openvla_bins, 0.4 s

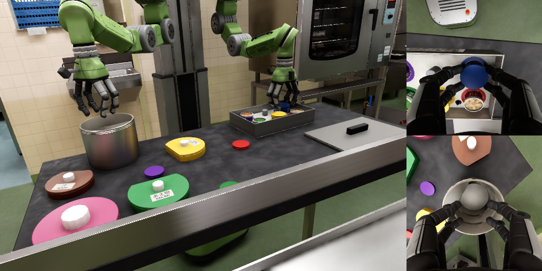R -301 -73 767, 7 92 39, -90 -11 41, 46, tips 19 -31 147, 18 31 147, -18 31 146, -18 -31 147. L 319 -127 1060, 8 92 39, 90 -23 36, 38, tips 19 27 146, 18 -27 145, -18 -26 146, -18 27 146. Base. Camera 376, -7 -92 -39

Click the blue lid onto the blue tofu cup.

127 127 129 128 128 128 93 128 128 128 128 128 128 128 128 128 128 128 128 127 128 129 128 128 128 89 128 131 128 128 124 128 128 125 129 128 131 128 128 128 128
